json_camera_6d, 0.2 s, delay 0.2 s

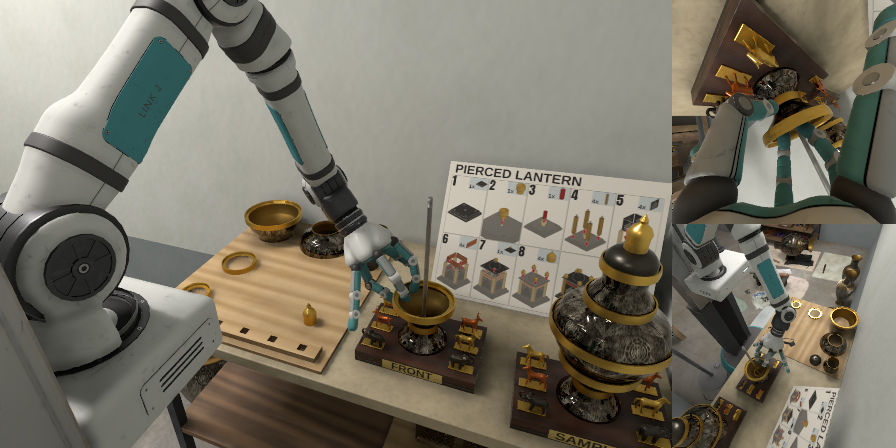R 123 131 852, 57 82 0, 54 -38 -75, 33, tips 0 -24 147, 112 -37 129, 14 20 146, -14 20 147, -110 -35 132. Base. Camera 641, -5 -88 -48
{"arm": {"position": [0.123, 0.131, 0.852], "rotation": [0.614, -0.425, 0.665, 0.544, -0.383, -0.747], "gripper": 0.033, "thumb": [0.000, -0.024, 0.147], "index": [0.112, -0.037, 0.129], "middle": [0.014, 0.020, 0.146], "ring": [-0.014, 0.020, 0.147], "little": [-0.110, -0.035, 0.132]}, "base": [0.000, 0.000, 0.000]}

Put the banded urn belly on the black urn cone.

{"arm": {"position": [0.085, 0.074, 0.854], "rotation": [0.614, -0.426, 0.664, 0.543, -0.382, -0.748], "gripper": 0.032, "thumb": [0.000, -0.024, 0.147], "index": [0.112, -0.037, 0.130], "middle": [0.014, 0.019, 0.146], "ring": [-0.015, 0.020, 0.147], "little": [-0.113, -0.036, 0.129]}, "base": [0.000, 0.000, 0.000]}
